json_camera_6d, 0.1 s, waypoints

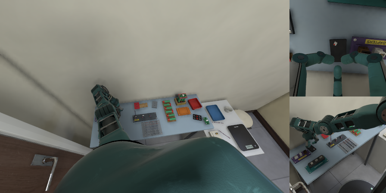R -234 112 858, 0 58 82, -96 -23 17, 18, tips 0 -17 136, 15 9 136, -15 9 137. Base. Head -35 55. Camera 824, 0 -57 -82
{"arm": {"position": [-0.234, 0.112, 0.858], "rotation": [-0.287, 0.783, -0.552, -0.958, -0.233, 0.168], "gripper": 0.018, "thumb": [0.000, -0.017, 0.136], "index": [0.015, 0.009, 0.136], "middle": [-0.015, 0.009, 0.137]}, "base": [0.000, 0.000, 0.000], "head": [-0.610, 0.960]}

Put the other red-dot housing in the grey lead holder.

{"arm": {"position": [-0.217, 0.143, 0.872], "rotation": [-0.278, 0.784, -0.554, -0.960, -0.226, 0.163], "gripper": 0.017, "thumb": [0.000, -0.017, 0.136], "index": [0.014, 0.008, 0.136], "middle": [-0.015, 0.008, 0.137]}, "base": [0.000, 0.000, -0.001], "head": [-0.598, 0.960]}
